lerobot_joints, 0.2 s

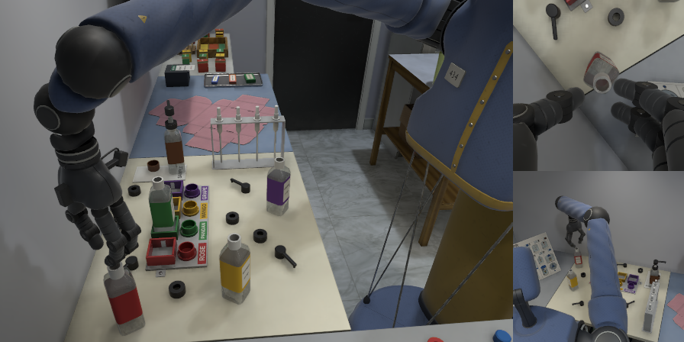R joints 110 -10 -130 48 -68 44 16, 971 132 220, -1 1 -100, -69 73 1, 31, tips 0 -28 177, 15 26 178, -15 26 178. Torso joints 690. Base. Camera 848 684 710, -22 -80 -55, -96 26 0
{"j1.pos": 110.3, "j2.pos": -9.8, "j3.pos": -130.2, "j4.pos": 48.4, "j5.pos": -68.4, "j6.pos": 43.9, "j7.pos": 16.2, "grip.pos": 21, "thumb_x.pos": 0.0, "thumb_y.pos": -27.6, "thumb_z.pos": 176.7, "index_x.pos": 15.2, "index_y.pos": 26.4, "index_z.pos": 177.8, "middle_x.pos": -15.2, "middle_y.pos": 26.3, "middle_z.pos": 178.0, "t1.pos": 689.7, "forward.pos": 0.0, "left.pos": 0.0, "turn_left.pos": 0.0}

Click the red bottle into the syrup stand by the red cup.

{"j1.pos": 109.1, "j2.pos": -9.4, "j3.pos": -129.7, "j4.pos": 49.1, "j5.pos": -67.7, "j6.pos": 42.2, "j7.pos": 16.9, "grip.pos": 20, "thumb_x.pos": 0.0, "thumb_y.pos": -27.5, "thumb_z.pos": 176.1, "index_x.pos": 15.2, "index_y.pos": 25.9, "index_z.pos": 177.9, "middle_x.pos": -15.2, "middle_y.pos": 26.7, "middle_z.pos": 178.0, "t1.pos": 689.6, "forward.pos": 0.0, "left.pos": 0.0, "turn_left.pos": 0.0}
